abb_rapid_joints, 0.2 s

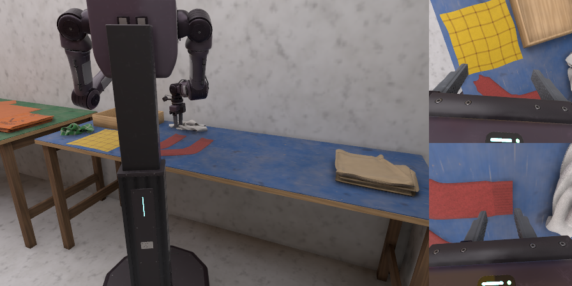R joints 25 0 -11 61 -34 -83 -17, 551 -123 82, 2 -1 -100, 88 -48 2, 45. L joints 15 7 -22 112 -23 -113 79, 498 143 306, 31 26 -91, 61 -79 -2, 108. Torso joints 908. Base. Camera -1120 -161 576, 93 -10 -35, -10 -99 0
T_ROB_R: MoveAbsJ [24.6,-0.1,-11.3,60.7,-33.9,-82.6,-17.1], vmax, fine, tool0;
T_ROB_R: g_MoveTo 45.2;
T_ROB_L: MoveAbsJ [15.2,7.3,-22.4,112.3,-22.8,-113.5,79.3], vmax, fine, tool0;
T_ROB_L: g_MoveTo 108.0;
Set_torso [908.2];
Set_base [0.0,0.0,0.0];

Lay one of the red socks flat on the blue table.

T_ROB_R: MoveAbsJ [25.9,-0.7,-11.0,58.6,-33.2,-82.7,-16.9], vmax, fine, tool0;
T_ROB_L: MoveAbsJ [15.6,7.1,-21.3,112.2,-22.0,-113.7,79.6], vmax, fine, tool0;
Set_base [-0.1,-0.1,0.0];
